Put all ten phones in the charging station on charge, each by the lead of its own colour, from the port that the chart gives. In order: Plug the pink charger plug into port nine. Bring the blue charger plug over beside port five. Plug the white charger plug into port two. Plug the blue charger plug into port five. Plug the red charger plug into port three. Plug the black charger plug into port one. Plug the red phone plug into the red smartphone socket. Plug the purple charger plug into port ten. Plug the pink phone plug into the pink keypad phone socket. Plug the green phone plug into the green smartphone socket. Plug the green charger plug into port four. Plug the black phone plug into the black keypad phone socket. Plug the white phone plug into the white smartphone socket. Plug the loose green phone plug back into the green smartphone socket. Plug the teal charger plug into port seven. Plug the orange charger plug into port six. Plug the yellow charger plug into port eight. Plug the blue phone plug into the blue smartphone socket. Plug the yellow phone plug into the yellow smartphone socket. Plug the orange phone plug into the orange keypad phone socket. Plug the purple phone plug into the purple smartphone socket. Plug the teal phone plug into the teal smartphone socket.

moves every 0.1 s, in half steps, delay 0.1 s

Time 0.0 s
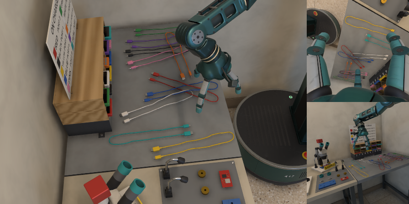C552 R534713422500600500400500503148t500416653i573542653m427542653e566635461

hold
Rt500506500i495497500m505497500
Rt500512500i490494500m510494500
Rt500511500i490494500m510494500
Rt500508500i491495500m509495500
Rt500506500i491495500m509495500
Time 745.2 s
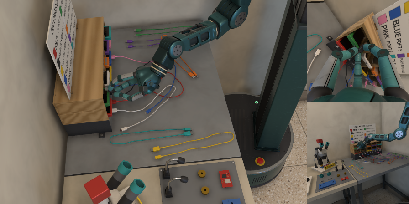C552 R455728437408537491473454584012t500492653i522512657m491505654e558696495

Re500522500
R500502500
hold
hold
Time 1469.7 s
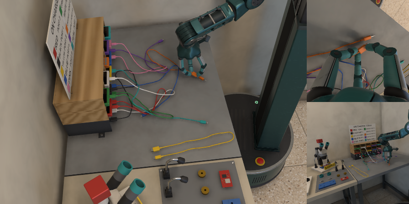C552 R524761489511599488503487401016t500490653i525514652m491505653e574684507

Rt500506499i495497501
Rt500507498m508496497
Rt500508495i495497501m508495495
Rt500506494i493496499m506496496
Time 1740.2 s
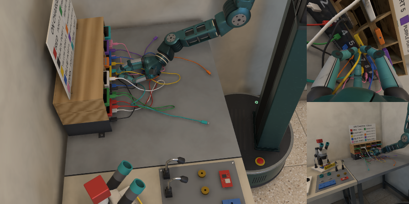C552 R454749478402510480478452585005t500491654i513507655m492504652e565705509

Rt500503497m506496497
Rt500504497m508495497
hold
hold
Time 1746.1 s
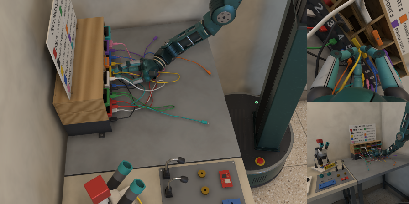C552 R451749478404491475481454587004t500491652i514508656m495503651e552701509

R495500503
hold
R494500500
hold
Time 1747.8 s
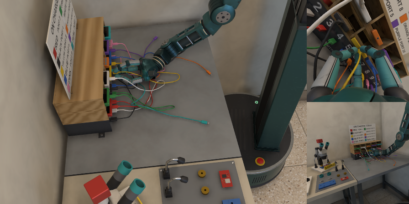C552 R450749478404491475481454587005t500490653i513507655m492504652e550701509

R496498499t500504497m504498497
hold
R496502499
Rt500500501m504498499
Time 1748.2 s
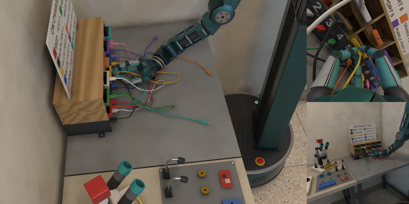C552 R450749478404491475481454587004t500492652i512507655m492504651e550701509

R498500501t500500502m505497500
Rm507496499
Rt500502501m509495498
Rt500502499m509495496
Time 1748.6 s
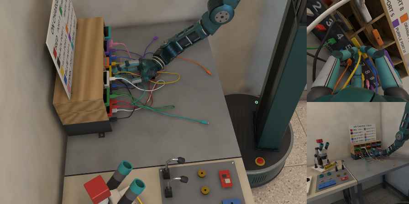C552 R450749478404491475481454587004t500491654i513507655m493504653e550701509

Rt500501498m510495494
hold
hold
hold
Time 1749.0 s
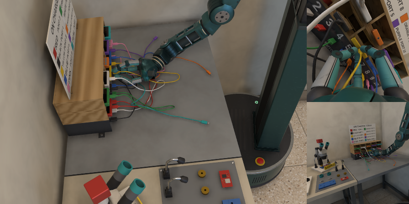C552 R450749478404491475481454587004t500490653i514508656m495503652e550701509

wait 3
R500500500
R502500499
hold
R504500499
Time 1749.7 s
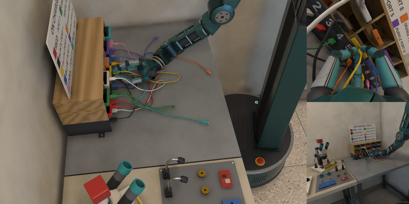C552 R450749478404491475481454587004t500490653i514508656m495503652e550701509

hold
hold
hold
Ri493496497m499501499
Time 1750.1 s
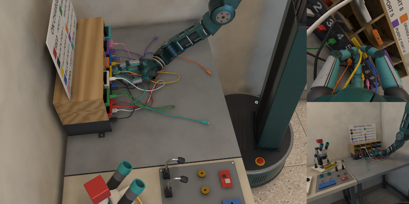C552 R450749478404491475481455587004t500490653i514508656m495503652e551701509

Ri488493493m497502498
Rm496502499
Rm500500498
Rm505497497
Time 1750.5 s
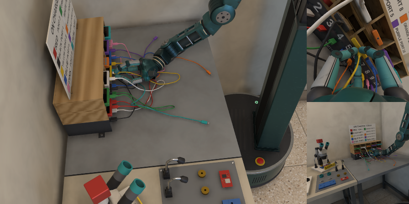C552 R450749478404491475481454587005t500491652i509505653m489506652e551701509

Ri492495495m511494495
Rm511494496
hold
Rm505497499
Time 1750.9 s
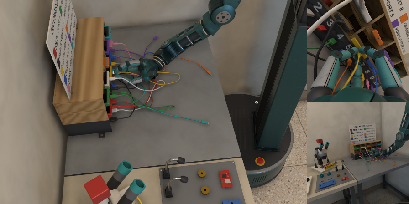C552 R450749478404491475481455587004t500491652i510506653m491505653e551701509

Rm508495497
Rm512493495
Rm513492494
Rm515492492
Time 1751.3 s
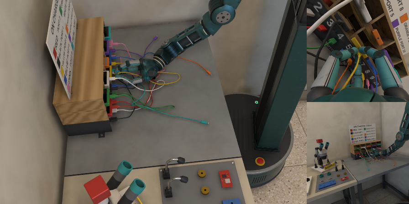C552 R450749478404491475481455587004t500491652i511506653m492505653e551701509

Rt500501500m515491490
hold
Rm502499498
Rm502499497
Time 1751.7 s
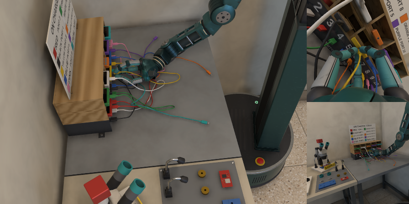C552 R450749478404491475481455587004t500491653i512507654m493504653e551701509

Rm503498496
Rm507496494
Rt500501499m510494494
Rm513493494
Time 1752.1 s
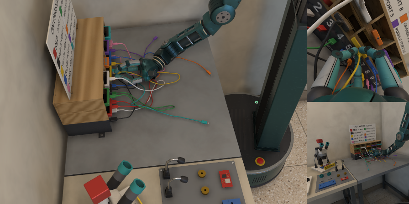C552 R450749478404491475481454587003t500492652i510506653m491505651e551701509

R500500500498502499500
R504498499489504495500
R507498496479506488500
R505496495471506484500
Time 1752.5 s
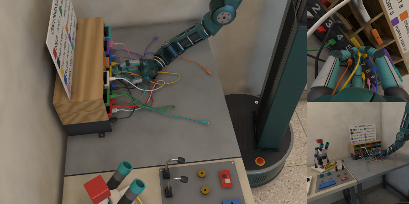C552 R451749478402495478482465592003t500491652i511506653m492504652e553702509

R502494494468508483500
R502494494468508483500
R502496494471506484500
R499496498482504491500
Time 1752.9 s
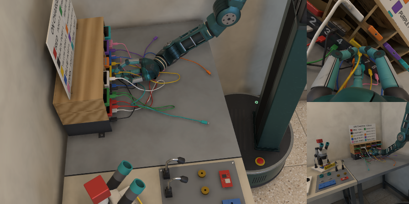C552 R451748477401502483483486598003t500491652i511506653m492504652e556703508

R498498499492502498500
hold
hold
hold
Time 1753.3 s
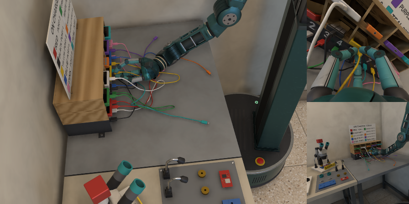C552 R451748477401502484484490598003t500491652i511506653m492504652e556703508

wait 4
R498500501
R496500501
hold
R498500499
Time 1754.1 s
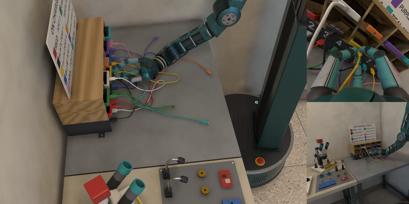C552 R450748477401502484484490598003t500491652i511506653m492504652e555702508

R498500499
hold
hold
hold
hold
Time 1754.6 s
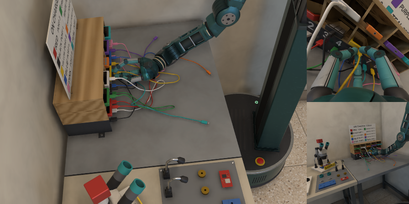C552 R450748477401502484484490598003t500491652i511506653m492504652e555702508

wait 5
R498500499
hold
R498498499
hold
R498500501
